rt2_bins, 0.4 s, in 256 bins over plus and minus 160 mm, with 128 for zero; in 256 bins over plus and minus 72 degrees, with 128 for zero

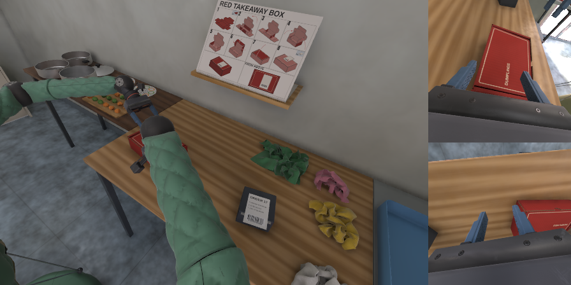R 640 -186 944, 13 17 -98, -31 94 12, 49. L 787 113 924, -1 -84 -54, -100 -3 8, 87. Base. Camera 394 -571 1475, 60 45 -66, 66 -75 8

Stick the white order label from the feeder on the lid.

0 141 53 124 158 134 107 155 126 116 142 170 126 125 162 128 128 128
